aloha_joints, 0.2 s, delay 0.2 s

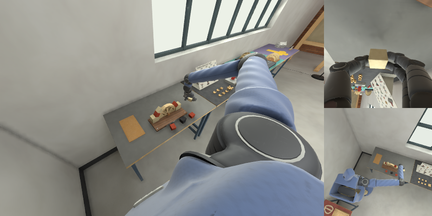R joints 85 76 -119 84 -55 -31 90, 622 -907 72, 10 -52 -85, 99 16 1, 41, tips 0 -32 176, 15 31 178, -15 31 178. Torso joints 895. Base. Head -40 45. Camera 117 -64 875, 54 -45 -72, -64 -76 0
[1.485, 1.328, -2.074, 1.474, -0.968, -0.534, 1.568, 0.27, 0.000, -0.032, 0.176, 0.015, 0.031, 0.178, -0.015, 0.031, 0.178, 0.895, 0.000, 0.000, 0.000, -0.700, 0.791]

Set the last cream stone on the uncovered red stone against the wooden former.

[1.575, 1.335, -1.979, 1.511, -1.195, -0.320, 1.678, 0.17, 0.000, -0.019, 0.173, 0.015, 0.020, 0.175, -0.015, 0.021, 0.175, 0.895, 0.000, 0.000, 0.000, -0.699, 0.791]
